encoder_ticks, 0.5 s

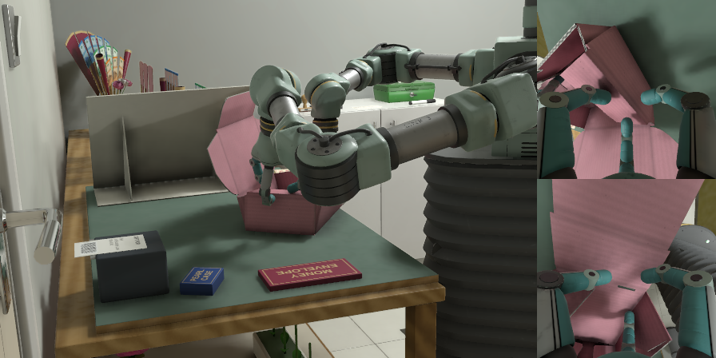R joints 93 30 -101 105 -118 94 61, 474 -107 33, 0 3 -100, -97 24 0, 76, tips 0 -30 132, 26 15 133, -65 43 144. L joints 70 37 -58 105 -136 113 113, 520 128 94, 14 -32 -94, 6 95 -32, 45, tips 0 30 133, 27 -16 132, -26 -15 133. Torso joints 242. Base. Camera 90 1405 439, 32 -92 -23, -95 -32 -4
3105,2386,902,3248,703,3118,2745,76,0,-30,132,26,15,133,-65,43,144,2843,2469,1389,3244,496,3329,3331,45,0,30,133,27,-16,132,-26,-15,133,242,0,0,2048

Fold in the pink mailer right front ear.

3104,2421,902,3211,714,3120,2736,72,0,-30,133,26,15,133,-66,29,149,2832,2468,1382,3251,484,3320,3335,55,0,30,133,43,-17,140,-27,-15,133,241,0,0,2048
